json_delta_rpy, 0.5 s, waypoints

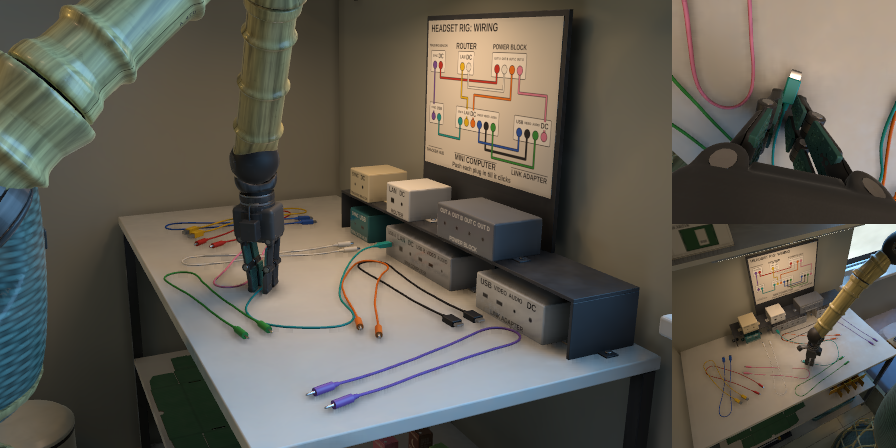R 599 75 20, 7 5 -100, 59 -81 0, 15. Camera -18 -1038 464, 56 79 -26, 82 -58 -1

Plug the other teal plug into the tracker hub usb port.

{"arm": {"position": {"x": 2.9, "y": 4.0, "z": 40.0}, "rotation": {"roll": 0.2, "pitch": -0.2, "yaw": 0.0}, "grip": 0.00}}
